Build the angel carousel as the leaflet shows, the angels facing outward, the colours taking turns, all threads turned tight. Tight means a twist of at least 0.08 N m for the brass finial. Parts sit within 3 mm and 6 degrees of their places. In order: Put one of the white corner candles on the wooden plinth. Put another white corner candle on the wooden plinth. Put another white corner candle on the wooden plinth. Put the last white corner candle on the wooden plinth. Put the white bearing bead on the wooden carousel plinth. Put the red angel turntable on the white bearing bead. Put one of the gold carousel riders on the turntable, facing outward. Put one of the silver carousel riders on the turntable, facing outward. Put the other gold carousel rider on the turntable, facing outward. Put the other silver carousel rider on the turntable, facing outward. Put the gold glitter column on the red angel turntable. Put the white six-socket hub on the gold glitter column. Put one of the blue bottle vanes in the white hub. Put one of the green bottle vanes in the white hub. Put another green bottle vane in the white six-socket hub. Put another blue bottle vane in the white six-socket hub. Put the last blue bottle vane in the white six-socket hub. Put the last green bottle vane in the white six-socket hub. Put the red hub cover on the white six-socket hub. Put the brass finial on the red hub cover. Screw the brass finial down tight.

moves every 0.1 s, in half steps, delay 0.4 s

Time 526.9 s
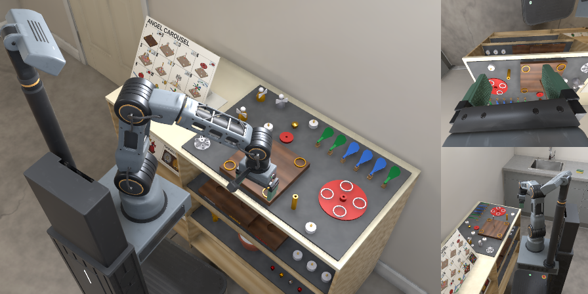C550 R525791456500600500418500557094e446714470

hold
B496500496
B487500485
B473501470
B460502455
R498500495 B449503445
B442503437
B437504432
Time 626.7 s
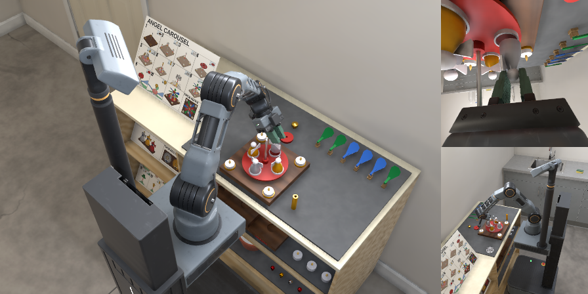C550 R550825533547576455569500572020e500732498

R500510500
R500512500
hold
R500504500
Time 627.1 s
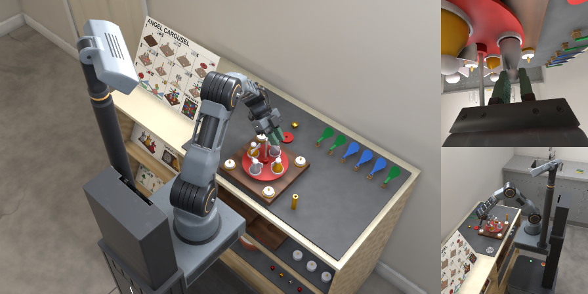C550 R549827532547576455569500572020e500732498

hold
hold
R500500500500500500512
hold
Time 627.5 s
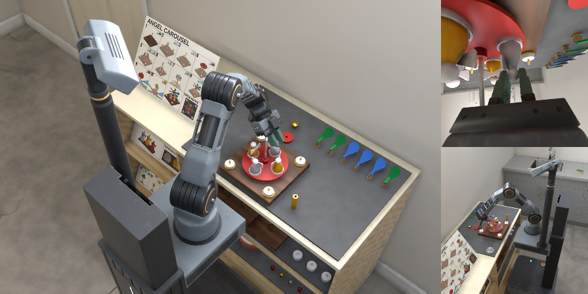C550 R549829532547576455569500572020e500733499

hold
hold
hold
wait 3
R501480498
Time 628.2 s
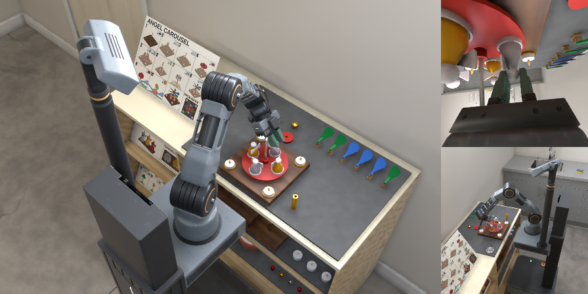C550 R549829532547576455569500572026e500733499

R501458498
R500432494504500506500
R503418486510498512500
R508414458519498519500
R514422431523498525500
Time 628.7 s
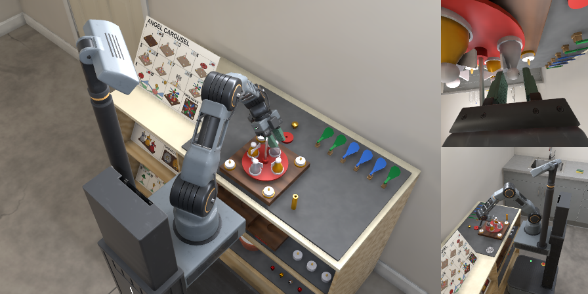C550 R549828532547576455569501572032e500732498

R522452402525498526500
R527486382523498525500
R530514375523498525500
R528534380523498525500
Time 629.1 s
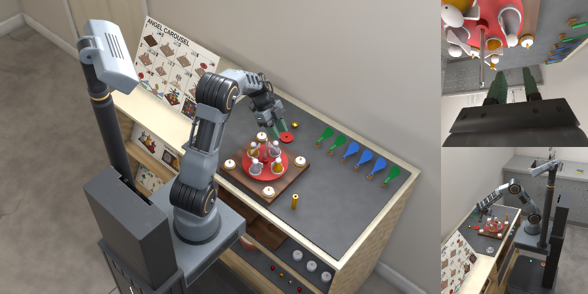C550 R550812528541583461568501573032e497723486

R523562394523498525500
R518584409522498527500
R514596426519498524500
R513592441517498519500
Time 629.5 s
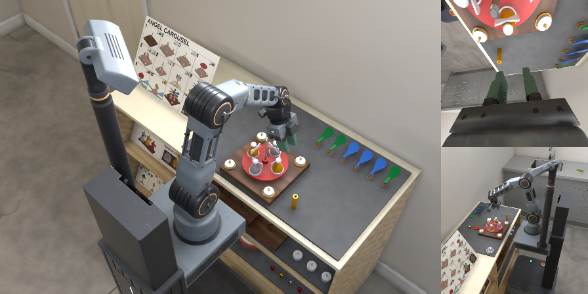C550 R555807506525594477567500574032e492716466

R507572462512498513500
R502550482507498509500
R499524496
R500508500
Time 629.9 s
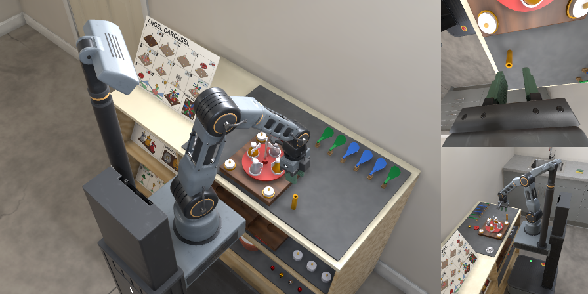C550 R560823486507600494566500575032e499717462

hold
hold
hold
R507510492
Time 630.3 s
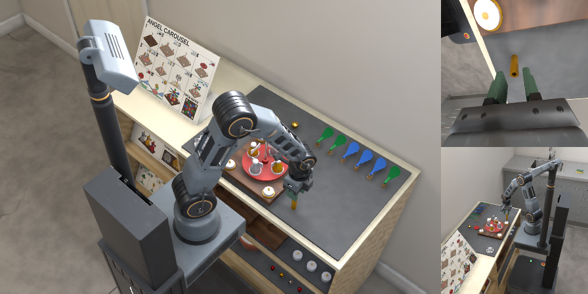C550 R561834481500600500565500576032e509720462

R513520488500502500500
R512526490
R504526495
R501518498
hold
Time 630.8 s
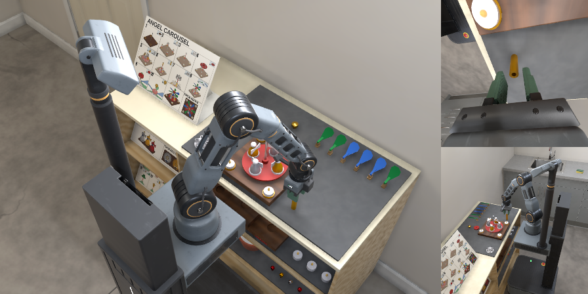C550 R561836480500600500565500576032e509721462

hold
R500498500500500500481
hold
hold
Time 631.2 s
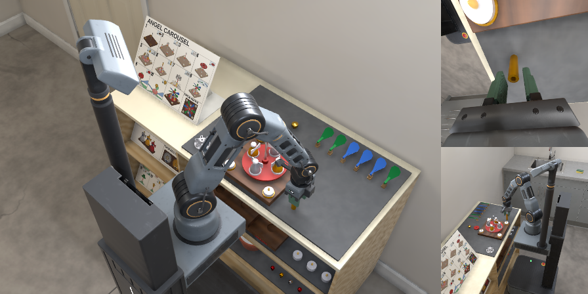C550 R562840479500600500566500575032e514723463

hold
hold
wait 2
R500500500500500500495
hold
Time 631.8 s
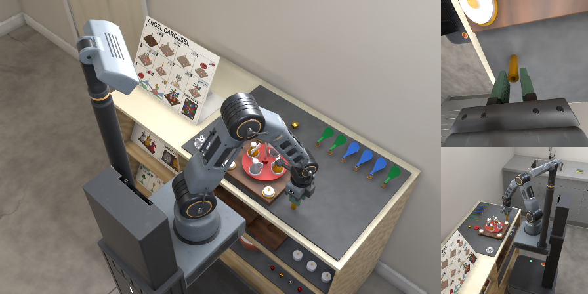C550 R562840479500600500566500575018e514723463

hold
R500484500
R500468500
R499456502
R499452504
R494440511
R487426519
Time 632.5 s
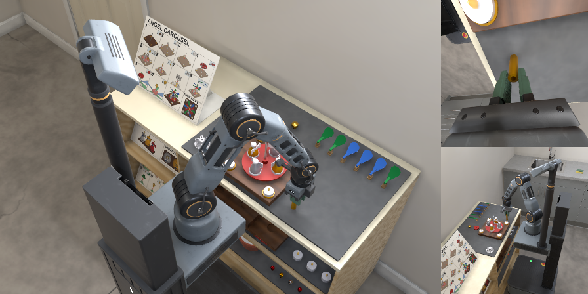C550 R563839479500600500566500575017e513722463

R482406527
R479390535
R476382538
R474384544
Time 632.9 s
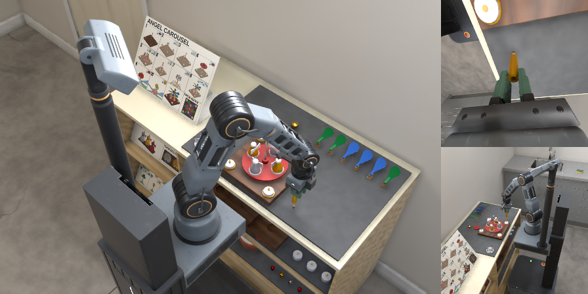C550 R562829480500600500566500575017e505719461

R463404561
R450428582
R437462599
R433488605
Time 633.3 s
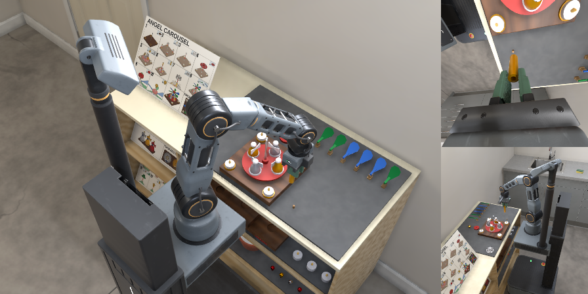C550 R558807486500600500566500576017e490715457

R436502600
R445506589
R463514561
R479522535
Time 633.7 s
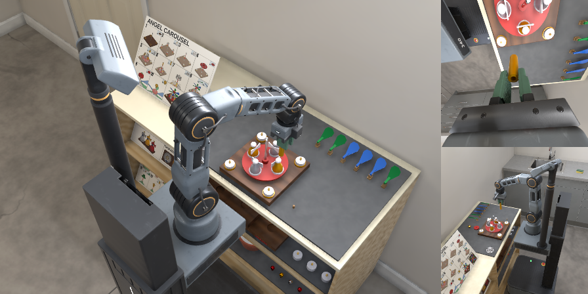C550 R548791502500600499566500576017e483714455

hold
R497508503500500500500
R500502500
hold
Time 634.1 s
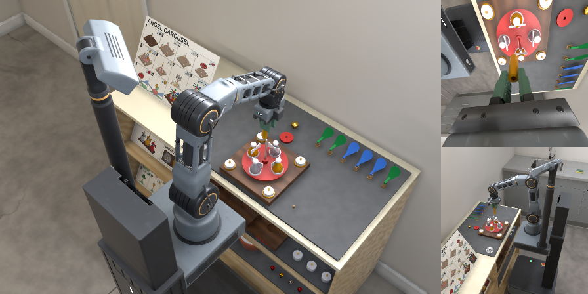C550 R536792519500600499565500576017e485714459

hold
hold
hold
R509500503
